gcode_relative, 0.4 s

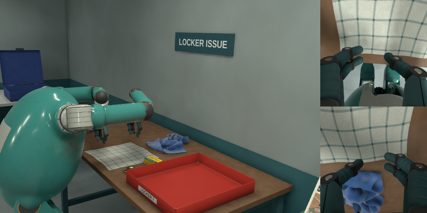R 510 74 898, 0 3 -100, -2 100 2, 40, tips 0 -29 145, 12 28 146, -12 28 147. L 297 65 900, 0 2 -100, 2 -100 -2, 39, tips 0 29 145, 12 -28 147, -12 -28 147. Base. Camera -364 -1445 1472, 55 80 -23, 83 -56 3

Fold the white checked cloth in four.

T2 G91 G1 X0.0 Y0.0 Z0.0 A0.0 B0.0 C0.0 S39.8
M100 (base) -4.0 -32.6 0.0
